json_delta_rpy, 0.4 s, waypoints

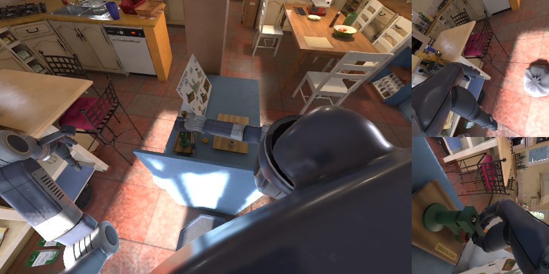R 594 -245 982, 42 -38 -82, 67 74 0, 13, tips 16 33 124, 24 61 125, 7 60 125, -10 40 59, -21 40 53. L 546 189 1209, 0 0 -100, -100 0 0, 96, tips 15 12 123, 21 -106 124, 4 -106 125, -13 -107 122, -28 -104 102. Base. Head -36 56. Camera 94 -43 1663, 46 -33 -83, -58 -81 0

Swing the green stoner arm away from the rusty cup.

{"right": {"position": {"x": -1.1, "y": 0.8, "z": 29.7}, "rotation": {"roll": -0.4, "pitch": -0.7, "yaw": 0.0}, "grip": 0.00, "thumb": {"thumb_x": 1.4, "thumb_y": 19.8, "thumb_z": -6.9}, "index": {"index_x": -1.1, "index_y": -10.4, "index_z": -3.7}, "middle": {"middle_x": -1.1, "middle_y": -10.5, "middle_z": -4.8}, "ring": {"ring_x": 0.0, "ring_y": 1.0, "ring_z": -1.6}, "little": {"little_x": 0.0, "little_y": 0.9, "little_z": -1.7}}, "left": {"position": {"x": -0.7, "y": 0.4, "z": 0.1}, "rotation": {"roll": -0.1, "pitch": -0.1, "yaw": 0.0}}, "head": {"pan": 0.1, "tilt": 0.0}}
